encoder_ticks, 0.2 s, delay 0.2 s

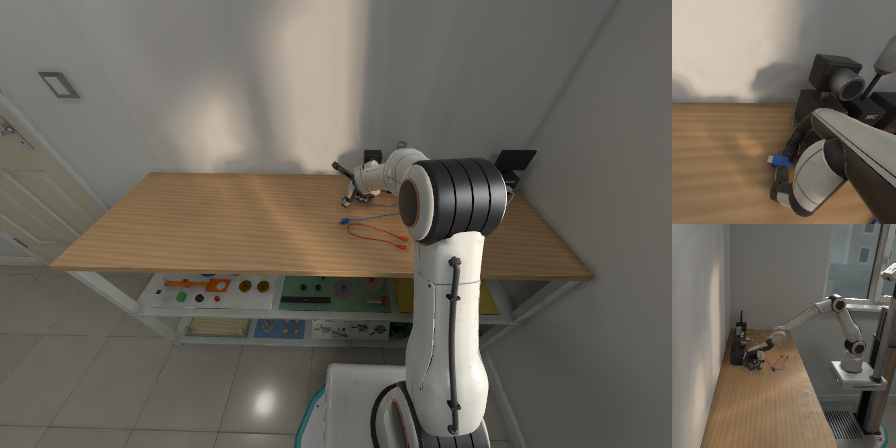R joints -8 27 98 -19 16 53, 776 132 -4, 16 38 -91, 89 -46 -4, 4, tips 25 48 153, 27 84 155, 9 61 101, -14 57 90, -30 55 81. Torso joints 365. Base. Camera 23 159 614, 71 2 -71, 3 -100 0
1957,2350,3168,1832,2232,2654,4,25,48,153,27,84,155,9,61,101,-14,57,90,-30,55,81,365,0,0,2048

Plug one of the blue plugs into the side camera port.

1956,2337,3163,1847,2256,2628,0,26,64,146,28,69,148,9,62,94,-14,58,84,-30,57,76,365,0,0,2048
